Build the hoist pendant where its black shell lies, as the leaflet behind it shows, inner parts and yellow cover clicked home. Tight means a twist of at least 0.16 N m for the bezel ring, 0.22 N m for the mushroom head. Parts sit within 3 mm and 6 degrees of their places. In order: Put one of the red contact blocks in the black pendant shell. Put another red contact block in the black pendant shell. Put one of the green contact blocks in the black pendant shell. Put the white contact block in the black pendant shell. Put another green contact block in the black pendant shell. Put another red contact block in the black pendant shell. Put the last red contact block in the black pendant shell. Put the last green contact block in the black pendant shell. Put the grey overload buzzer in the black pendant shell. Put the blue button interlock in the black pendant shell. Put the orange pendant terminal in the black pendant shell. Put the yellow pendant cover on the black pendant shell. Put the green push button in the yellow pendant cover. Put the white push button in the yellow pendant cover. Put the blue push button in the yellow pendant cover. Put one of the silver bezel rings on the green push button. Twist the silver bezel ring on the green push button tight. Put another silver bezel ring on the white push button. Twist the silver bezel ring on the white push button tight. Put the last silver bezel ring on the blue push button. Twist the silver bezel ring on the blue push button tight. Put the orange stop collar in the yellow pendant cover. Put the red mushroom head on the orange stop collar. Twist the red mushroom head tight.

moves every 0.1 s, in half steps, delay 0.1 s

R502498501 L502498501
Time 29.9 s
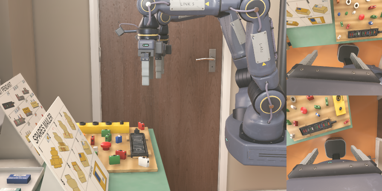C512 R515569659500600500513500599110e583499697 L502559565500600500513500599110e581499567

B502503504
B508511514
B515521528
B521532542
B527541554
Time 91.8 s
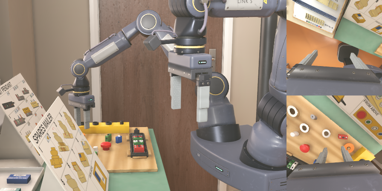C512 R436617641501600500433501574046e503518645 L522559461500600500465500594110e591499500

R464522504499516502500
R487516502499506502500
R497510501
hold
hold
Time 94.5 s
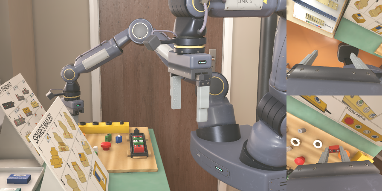C512 R429620642500600500440500580035e498523644 L522559461500600500465500594110e591499500

R597480502500458500500
R611492503501452498500
R621498505501446498500
R626498504500444500500
R624498504500444500500
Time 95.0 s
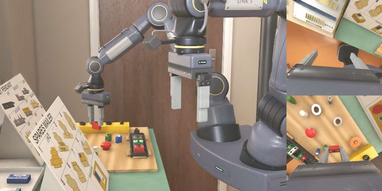C512 R455615643500600500413500550035e517508650 L522559461500600500465500594110e591499500

R619500504501448498500
R609506503501452498500
R596512504499458497500
R575524503499468497500
R551532501500478500500
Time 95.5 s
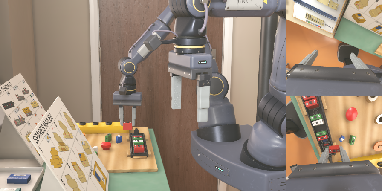C512 R485616644500600500400500505035e537500655 L522559461500600500465500594110e590500500

R527528501500488500500
R512518502
R504510501
hold
hold
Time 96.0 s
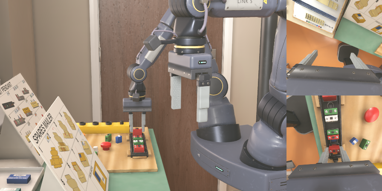C512 R492622644500600500400500495035e537500656 L522559461500600500465500594110e590500500

hold
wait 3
R502504501
R502510501
R502512501
R502510501
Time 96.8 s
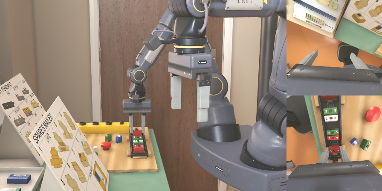C512 R492624644500600500400500495035e535500656 L522559461500600500465500594110e591499500

R502508501
R502506501
R502504501
hold
hold
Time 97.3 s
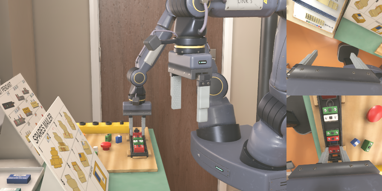C512 R492626644500600500400500495035e533501655 L522559461500600500465500594110e591499500

hold
R502506501
R502514501
R502518501
R502522501500498500500
hold
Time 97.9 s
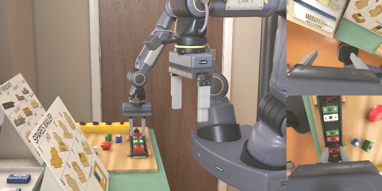C512 R492627644500600500400500495035e532502655 L522559461500600500465500594110e590499500

hold
R501514503
R501504503
R501498503
R502492501
hold
